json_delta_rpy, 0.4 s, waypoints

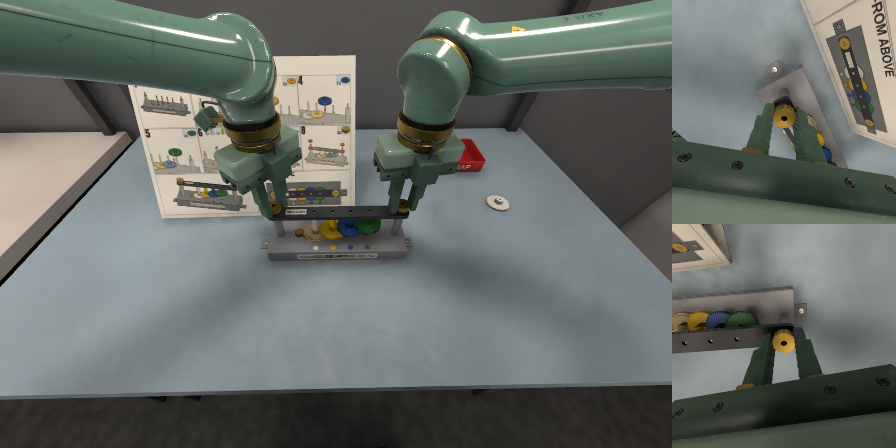R 508 -167 110, 0 0 -100, 2 -100 0, 23. L 534 51 110, -1 0 -100, 67 -74 0, 24. Base. Head -8 49. Camera 215 -11 414, 65 -9 -75, -14 -99 0

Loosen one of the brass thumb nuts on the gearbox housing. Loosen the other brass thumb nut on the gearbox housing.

{"right": {"position": {"x": -0.3, "y": 0.1, "z": 0.3}, "rotation": {"roll": 0.0, "pitch": 0.0, "yaw": -0.5}, "grip": 0.34}, "left": {"position": {"x": 0.5, "y": 0.2, "z": -0.7}, "rotation": {"roll": 0.0, "pitch": 0.0, "yaw": -0.5}, "grip": 0.33}, "base": {"forward": 0.0, "left": 0.2, "turn_left": 0.0}}
